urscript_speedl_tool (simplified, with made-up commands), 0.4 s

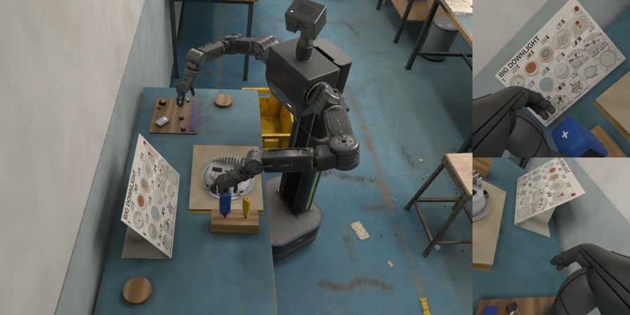R -173 1222 1483, 0 100 0, -56 0 -83, 81, tips 13 -10 103, 20 89 104, 5 89 105, -8 34 55, -18 33 50. L 18 1178 915, 0 100 0, 100 0 3, 59, tips 12 -4 105, 20 -76 106, 5 -75 105, -8 -34 55, -18 -33 50. Base. Camera 1410, 4 74 68, 100 -5 0

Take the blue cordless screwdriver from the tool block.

right: speedl(in_tool([0.000, -0.003, -0.001, 0.00, 0.00, 0.00]), a=5)
right: rq_move(0)
right: set_thumb([0.000, 0.000, 0.000])
right: set_index([0.000, 0.000, 0.000])
right: set_middle([0.000, 0.000, 0.000])
right: set_ring([0.000, 0.000, 0.000])
right: set_little([0.000, 0.000, 0.000])
left: speedl(in_tool([0.011, 0.003, 0.085, 0.00, 0.00, -0.11]), a=5)
left: rq_move(73)
left: set_thumb([0.000, 0.022, -0.002])
left: set_index([-0.001, -0.005, -0.002])
left: set_middle([0.000, -0.008, 0.000])
left: set_ring([0.000, 0.000, 0.003])
left: set_little([0.000, 0.000, 0.003])
set_base([0.000, 0.000, 0.000])
